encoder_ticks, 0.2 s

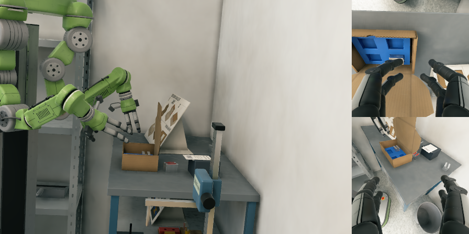R joints 9 -17 44 90 111 -137 64, 444 -47 197, 9 82 -57, 99 -1 13, 126, tips 18 -74 147, 18 74 147, -18 74 147, -18 -74 147. L joints 48 -37 36 127 58 -137 -51, 281 389 136, 27 17 -95, -54 84 -1, 54, tips 19 46 147, 18 -23 146, -18 -24 146, -18 31 147. Torso joints 801. Base. Camera 1371 -1410 537, -44 89 -15, 89 45 8
2150,1852,2550,3074,3309,492,2773,126,18,-74,147,18,74,147,-18,74,147,-18,-74,147,2598,1623,2461,3490,2704,484,1470,54,19,46,147,18,-23,146,-18,-24,146,-18,31,147,801,0,0,2048

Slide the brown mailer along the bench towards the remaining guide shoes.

2150,1853,2548,3075,3307,493,2771,126,18,-74,147,18,74,147,-18,74,147,-18,-74,147,2648,1617,2436,3516,2702,510,1408,52,19,40,147,18,-26,146,-18,-26,146,-18,26,147,802,0,0,2048
